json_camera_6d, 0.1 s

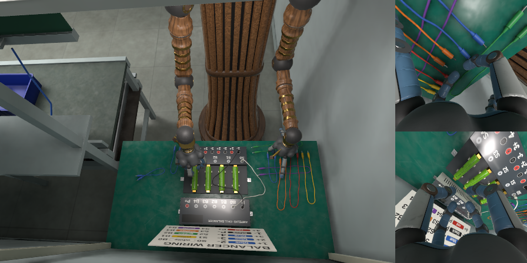R -27 185 1263, 9 60 79, 99 -1 -11, 40, tips 0 -30 179, 30 0 179, 0 29 179, -29 0 179. L 500 130 1463, 10 39 92, -99 -7 14, 20, tips 0 20 163, 146 0 158, 0 -20 163, -146 0 157. Base. Camera 1466, -10 -39 -92
{"right": {"position": [-0.027, 0.185, 1.263], "rotation": [0.059, -0.798, 0.600, 0.994, -0.008, -0.108], "gripper": 0.040, "thumb": [0.000, -0.030, 0.179], "index": [0.030, 0.000, 0.179], "middle": [0.000, 0.029, 0.179], "ring": [-0.029, 0.000, 0.179]}, "left": {"position": [0.500, 0.130, 1.463], "rotation": [-0.115, 0.920, -0.374, -0.988, -0.068, 0.136], "gripper": 0.020, "thumb": [0.000, 0.020, 0.163], "index": [0.146, 0.000, 0.158], "middle": [0.000, -0.020, 0.163], "ring": [-0.146, 0.000, 0.157]}, "base": [0.000, 0.000, 0.000]}

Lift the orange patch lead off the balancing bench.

{"right": {"position": [-0.027, 0.186, 1.263], "rotation": [0.059, -0.798, 0.600, 0.994, -0.008, -0.108], "gripper": 0.040, "thumb": [0.000, -0.030, 0.179], "index": [0.029, 0.000, 0.179], "middle": [0.000, 0.030, 0.179], "ring": [-0.030, 0.000, 0.179]}, "left": {"position": [0.503, 0.129, 1.483], "rotation": [-0.115, 0.920, -0.374, -0.989, -0.069, 0.134], "gripper": 0.021, "thumb": [0.000, 0.021, 0.163], "index": [0.146, 0.000, 0.158], "middle": [0.000, -0.020, 0.163], "ring": [-0.145, 0.000, 0.158]}, "base": [0.000, 0.000, 0.000]}
